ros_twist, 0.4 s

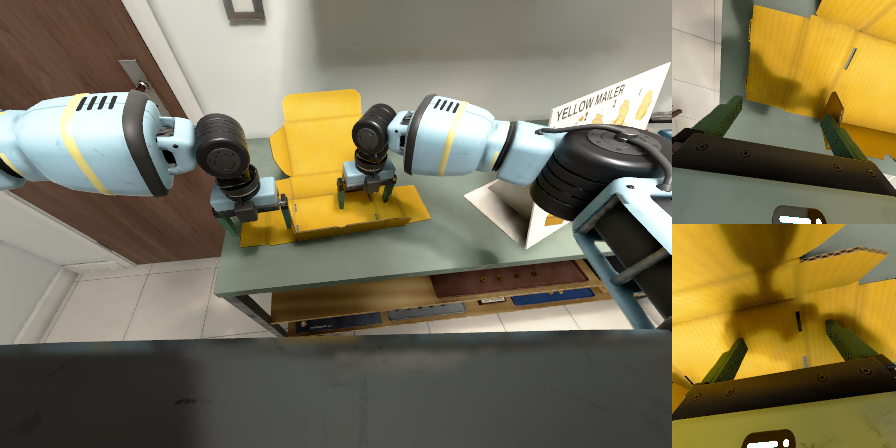R 568 -83 15, 1 0 -100, 17 -99 0, 110. L 463 160 55, 0 0 -100, 16 -99 0, 110. Base. Head -1 55. Camera 178 -1 470, 57 -1 -82, -2 -100 0

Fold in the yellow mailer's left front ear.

right_twist: {linear: {x: 0.000, y: 0.000, z: 0.000}, angular: {x: 0.00, y: 0.00, z: 0.00}}
right_gripper: {position: 0.110}
left_twist: {linear: {x: -0.007, y: -0.112, z: -0.029}, angular: {x: 0.00, y: 0.00, z: 0.00}}
left_gripper: {position: 0.110}
cmd_vel: {linear: {x: 0.000, y: 0.000}, angular: {z: 0.000}}
head: {pan: 0.00, tilt: 0.00}
